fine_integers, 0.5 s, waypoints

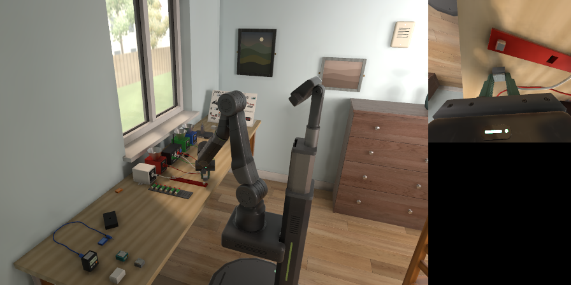R 385 -212 18, 13 -33 -93, 92 38 -1, 26. Base. Camera -171 1144 870, 32 -86 -40, -94 -35 1
38546,-21183,1810,15732,23539,-3021,2553,0,0,0

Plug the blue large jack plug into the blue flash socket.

38573,-21158,1649,15726,23554,-3009,4053,-25,9,-1
